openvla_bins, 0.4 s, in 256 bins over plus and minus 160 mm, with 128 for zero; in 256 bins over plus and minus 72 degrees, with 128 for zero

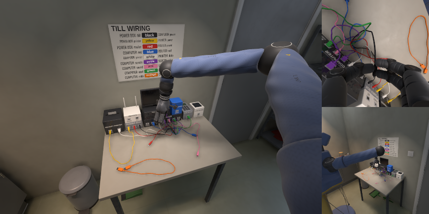R 4 96 856, -10 82 56, -41 48 -78, 2, tips 0 -14 159, 15 9 160, -15 12 161. Base. Head -17 32. Camera 1500, 0 -84 -54

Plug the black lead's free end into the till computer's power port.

86 145 167 132 179 159 0 128 128 128 128 128 128 128 128 128 128 128 128 128 128
